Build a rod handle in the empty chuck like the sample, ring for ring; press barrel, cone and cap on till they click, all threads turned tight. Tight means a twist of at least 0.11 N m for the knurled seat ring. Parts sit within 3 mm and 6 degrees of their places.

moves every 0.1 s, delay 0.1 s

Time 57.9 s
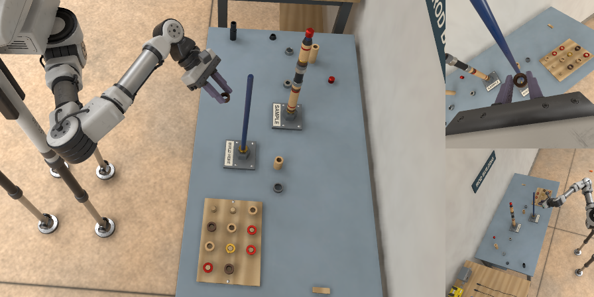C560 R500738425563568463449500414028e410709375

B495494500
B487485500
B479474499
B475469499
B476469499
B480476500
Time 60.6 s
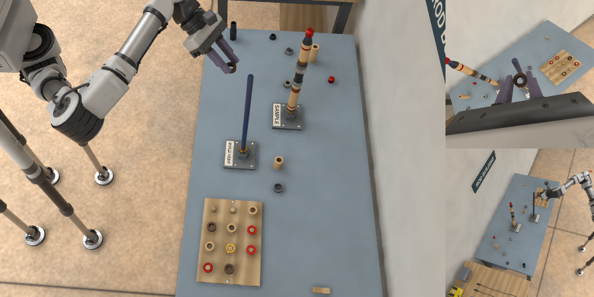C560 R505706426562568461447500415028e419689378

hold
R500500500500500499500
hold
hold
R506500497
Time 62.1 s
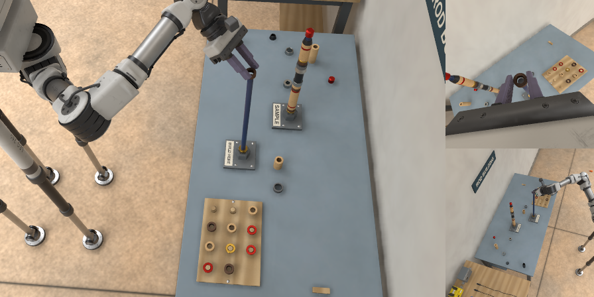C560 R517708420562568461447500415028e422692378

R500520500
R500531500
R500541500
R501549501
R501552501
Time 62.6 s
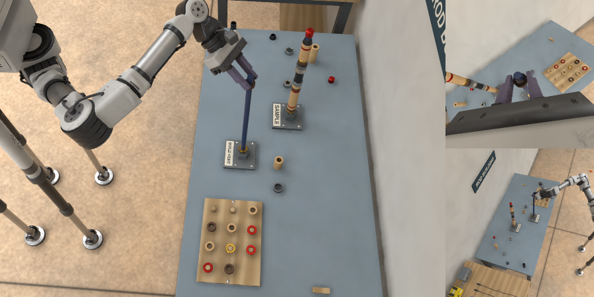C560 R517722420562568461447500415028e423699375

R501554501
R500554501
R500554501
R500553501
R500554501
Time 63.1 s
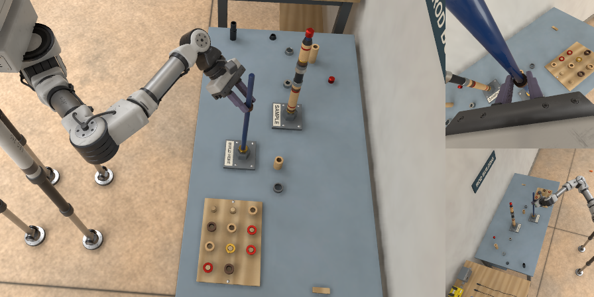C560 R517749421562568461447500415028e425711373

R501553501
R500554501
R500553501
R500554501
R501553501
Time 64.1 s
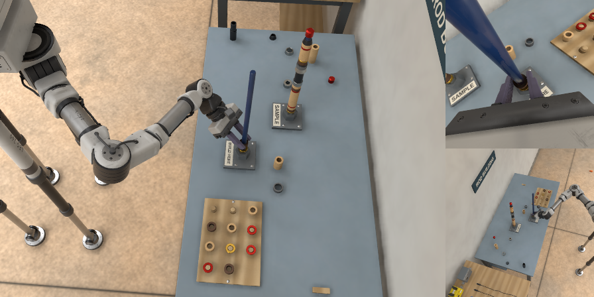C560 R516797420562567460446499416028e428736374

hold
R502501505502499500500
hold
hold
hold
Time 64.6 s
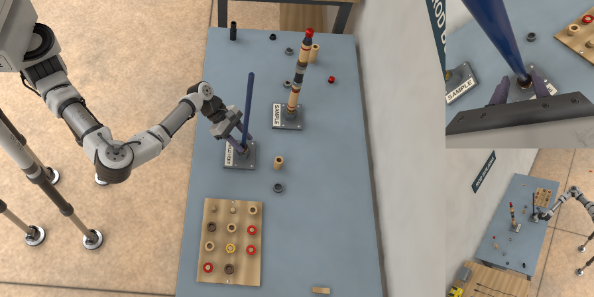C560 R517799422562568461447500415044e428737375

hold
hold
R500500500
R499499501
R494497504e501494500
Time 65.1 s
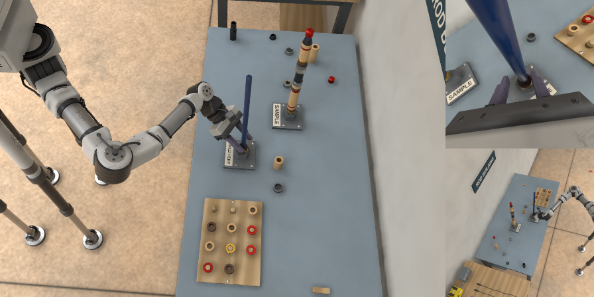C560 R517799422562568461447500415044e428737374

R488494508e500494499
R478490512
R471487512500501500500
R468487503500503500500
R468490490500506500500
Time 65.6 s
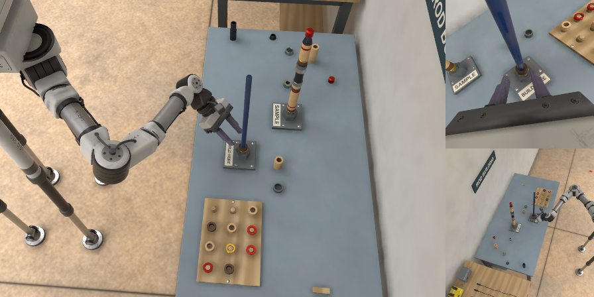C560 R504794426562568460445500417044e426735373

R466492476500509500500
R463492466500511501500
R462492460500511501500e466492480
R464492458500511500500e463489480
R471495453500511500500
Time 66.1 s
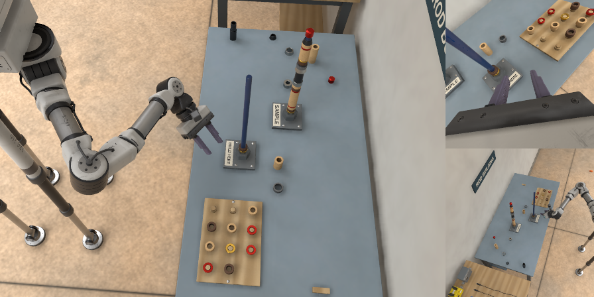C560 R486789408553568450431501428044e411732363

R481497449500510500500
R495500446499508501500
R506503447499506500500
R517506449
R524508451500501500500
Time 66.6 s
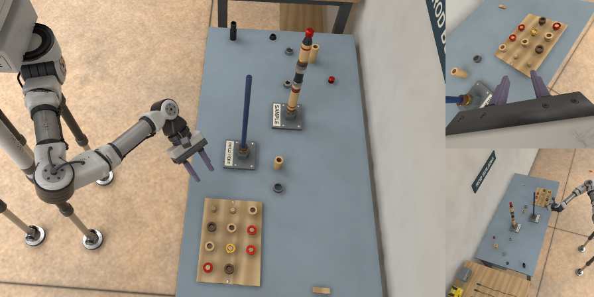C560 R487791382547568444423500436044e394729357

R529508454e496497499
R532509456
R533508457
R532510459
R527514466
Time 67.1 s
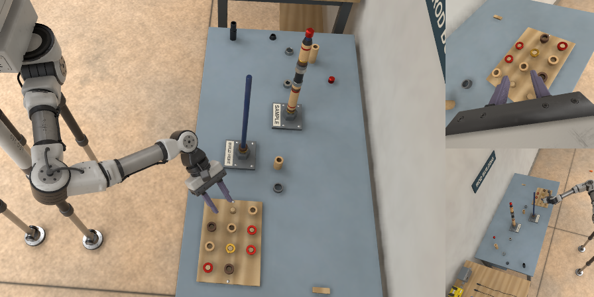C560 R502796360547568444423500436044e395730357

R521518475
R512519486500499500500
R506516494
R502510499
hold
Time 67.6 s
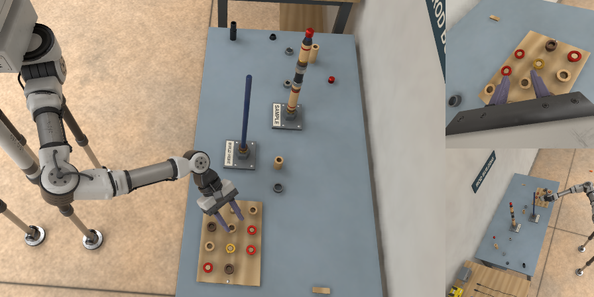C560 R506803354547568444424500435044e398735358

hold
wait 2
R497505498
R494511497e496502499
R494515497
R498514499
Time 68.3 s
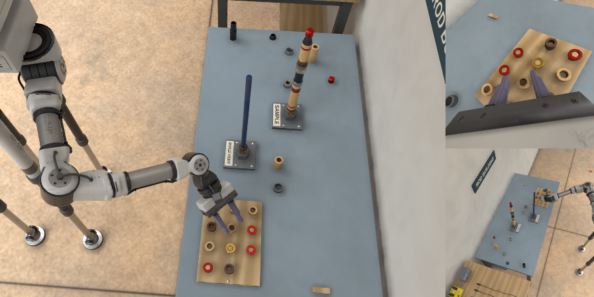C560 R504806354547568444424500435044e397736358

R500510500
hold
hold
R500499499500500500481
hold
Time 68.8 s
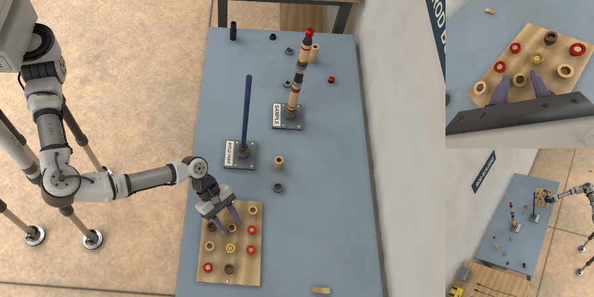C560 R504809354547568444424500435044e397738358

hold
hold
hold
hold
hold
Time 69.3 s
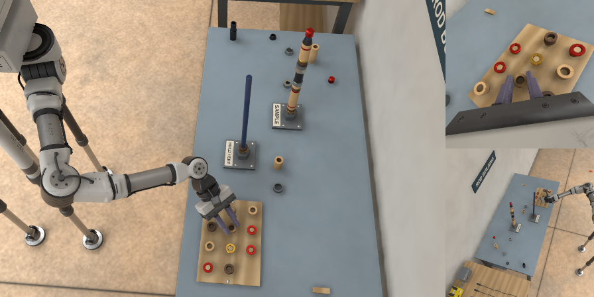C560 R504809353547568444424500435028e397738358

hold
R500494500
R500485501
R499473502
R498465505
R496458514500502500500
R493454524500505500500
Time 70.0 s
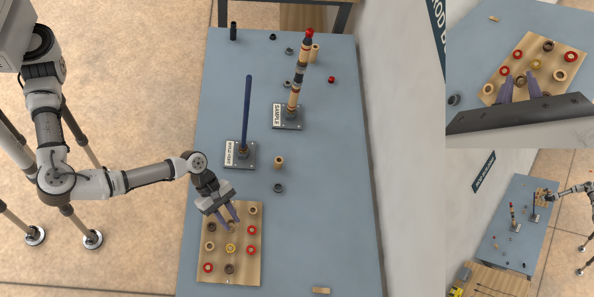C560 R504795356547568444423500436028e395730357

R491453532500506500500
R490454535500505500500e510471504
R491454536500503500500
R493454536500501500500
R495455536500498500500
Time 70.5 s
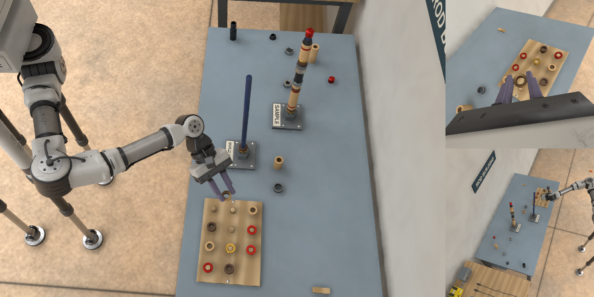C560 R499772373543568441419500441028e399717359

R497454536500494500500
R499454537500491500500
R500454537500489500500
R501455537500487500500
R502454536500485500500
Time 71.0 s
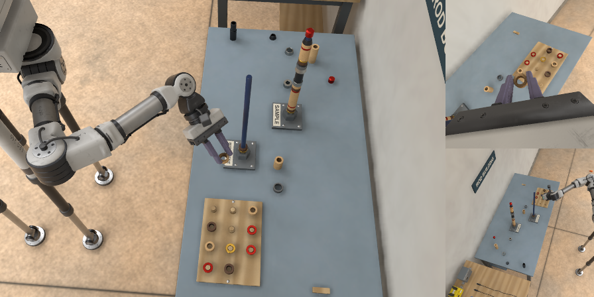C560 R499749391552568448430500429028e401706362

R503454537500483500500
R504454537500483500500
R504455537500482500500
R504454537500482500500
R504454537500481500500
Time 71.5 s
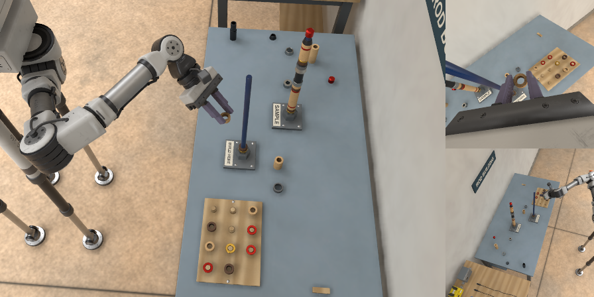C560 R501725409565568466454500411028e402698364

R504455536500482500500
R507460530500484500500
R510466523500487500500
R513476512
R514485504500497500500
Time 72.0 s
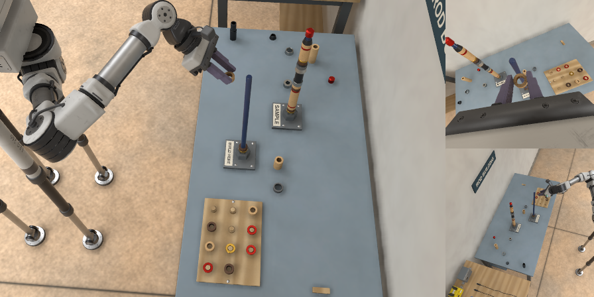C560 R505707422571568483477500403028e406693369

R510493500
hold
R501500500500500499500
R500500499
hold
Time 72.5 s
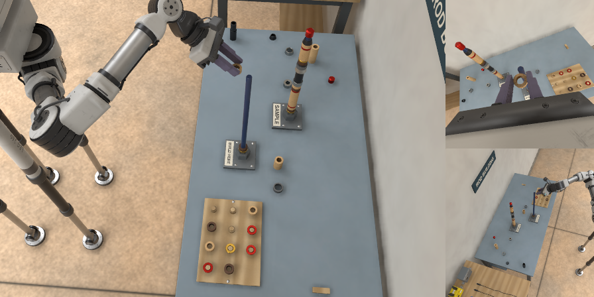C560 R508705422571568483477500403028e408692369

hold
hold
R504500499
R508500497
R514501496
R517501495
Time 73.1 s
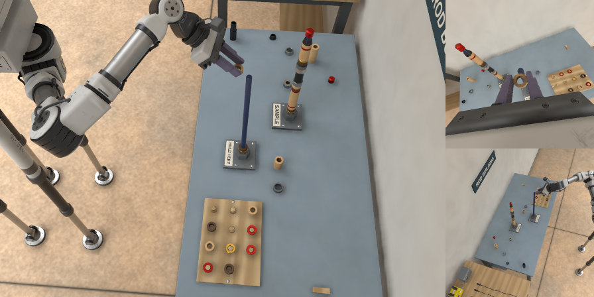C560 R510705421571568483477500403028e409692370

R516501495
R511501496
R506503498
R502506499
R501508500
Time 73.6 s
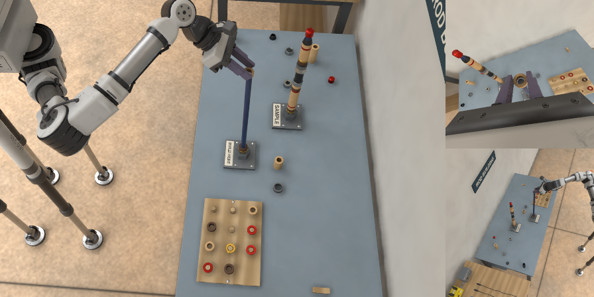C560 R516707420571568483477500403028e412693371

R500510500
R500516500
R500524500
R501537500
R501548501
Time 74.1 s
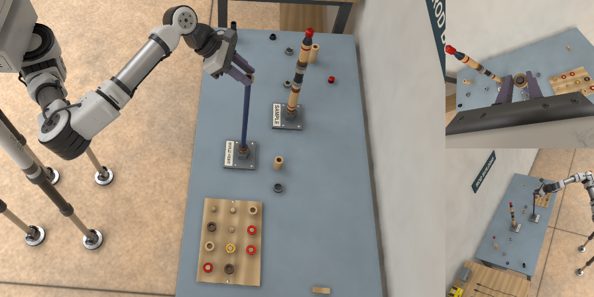C560 R516715420571568483477500403028e412698369

R501555501
R501557501
R501557501
R501557501
R501557502
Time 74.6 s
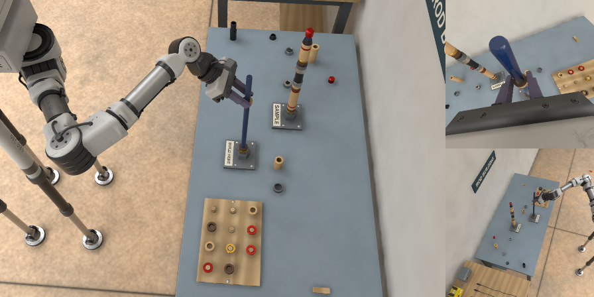C560 R516742420572568483477500403028e413711365

R500557502e503527497
R501557501e504528499
R501557501e503529499
R501558501e504531500
R500556501
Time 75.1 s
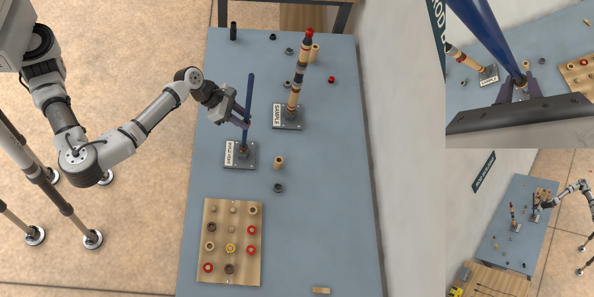C560 R517771421572568484478500403028e414726365

R500554501
R501549501
R501538501
R501525502500500500516
R500512503e502505502
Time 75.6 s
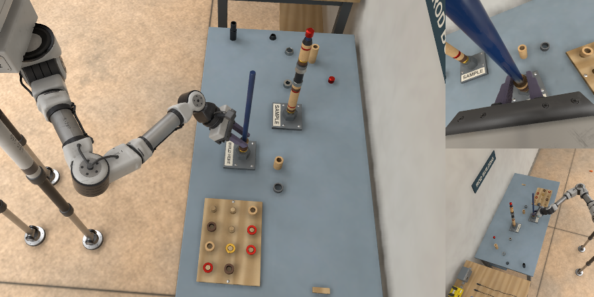C560 R517794421572568483477500403028e415740366

R501505503
hold
hold
hold
hold
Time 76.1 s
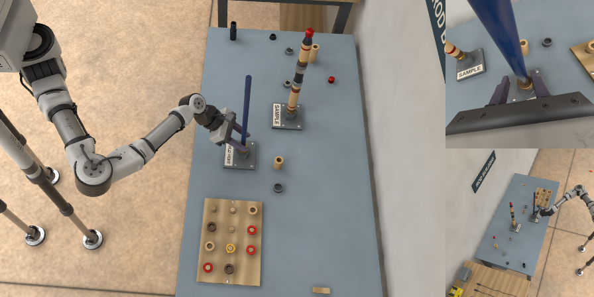C560 R517796422572568483478500403044e416740366

hold
hold
hold
hold
hold
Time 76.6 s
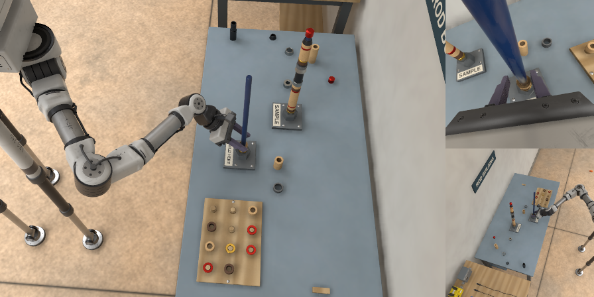C560 R517796422572568483477500403044e415740366

R493497501
R485494503
R475489504
R469487503
R472488492500501501500e478491488
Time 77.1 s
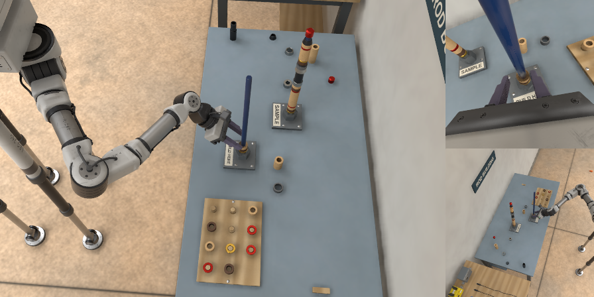C560 R508792423572568483477500403044e411738364

R479491478500502501500e474488487
R486493462500504500500e468487486
R488494451500505500500e461487485
R489494444500505500500
R489494442500505500500
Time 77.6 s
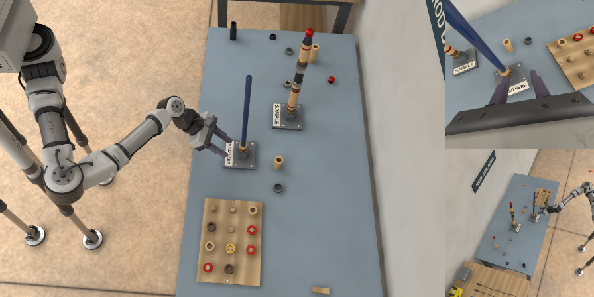C560 R500789408570568479472500404044e394732357

R490495442500505500500e460490492
R492495442500506500500e465487494
R496497442500507500500e473487496
R500499442500507500500
R507501443500508500500
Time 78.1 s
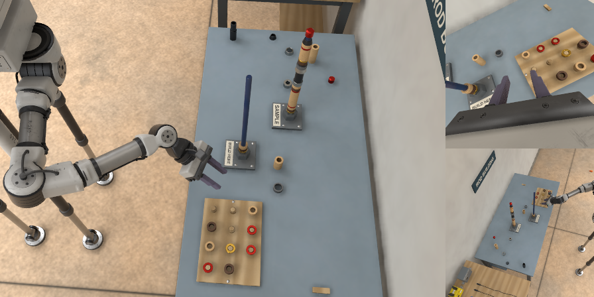C560 R496787379568568473462500407044e377727354

R513505444500509500500
R522510448500511500500e515505501
R528513452500511500500
R534516456500512500500
R535518460500512500500
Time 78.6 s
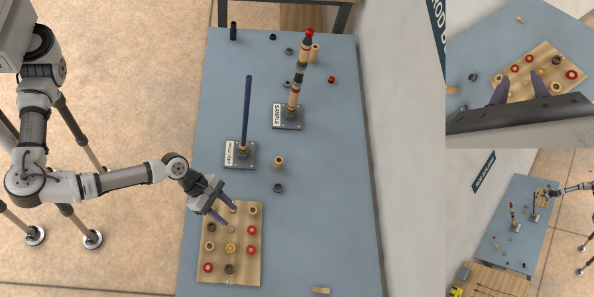C560 R506791352562568462447500415044e385731355

R532521466500510500500
R526523473500508500500
R516522484500505500500
R508520493
R502512499499501499500
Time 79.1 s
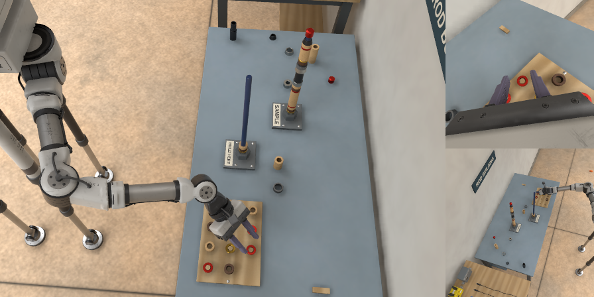C560 R518802338556569454436500423044e398739359

hold
hold
hold
hold
R502506499
R503512498e504502502
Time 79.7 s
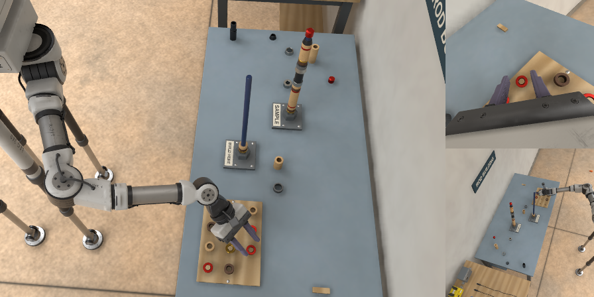C560 R518804338556568453436500424044e399741359

R502516499e506506503
R501514499
hold
R500504500
R500500500
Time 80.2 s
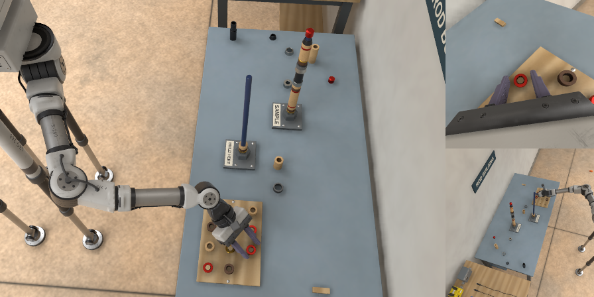C560 R519810337556568453436500423044e400743360

R500500500500500501482
hold
R500500500500500500500
hold
hold
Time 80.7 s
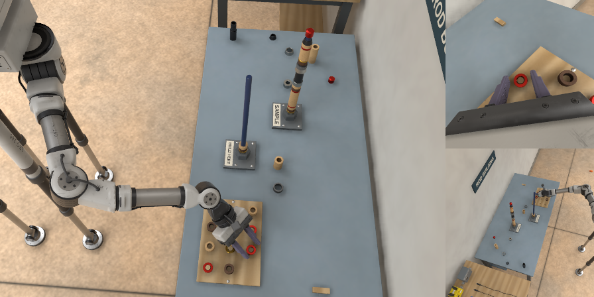C560 R519810337556568453436500423029e400743360

hold
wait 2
R500493500
R500485500
R500474501
R499466504
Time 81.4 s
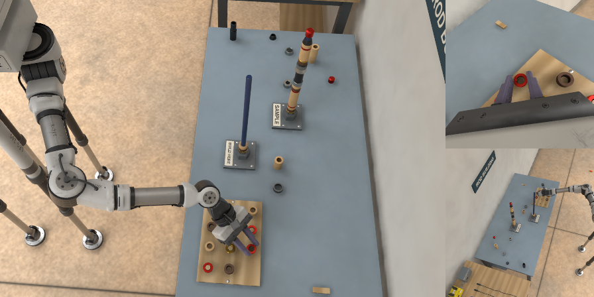C560 R519804337556568453436500424029e399740359

R498458514500499500500e494473495
R496455523
R495454530500498500500
R495454533
R495455535500498500500
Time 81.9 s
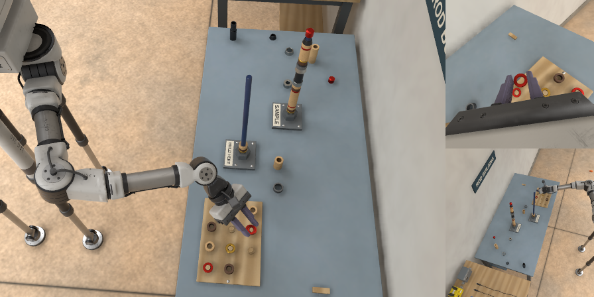C560 R517780350557568454437500422029e397727358

R494455535500497500500
R493456535500495501500e497472501
R493456536500493501500e494471501
R494457537501491500500e494472502
R493459538501489500500
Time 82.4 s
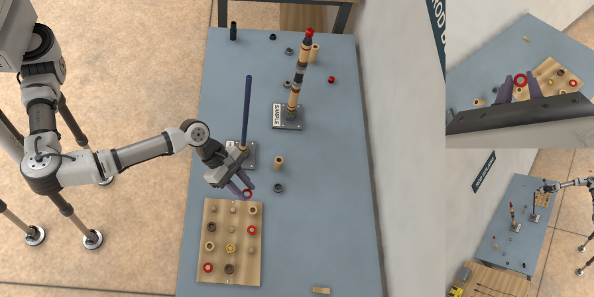C560 R514758368562568461446500416029e394714358

R493459538500487500500
R492459539500486500500
R492459539500485500500
R492460540500483500500
R491461541500482500500
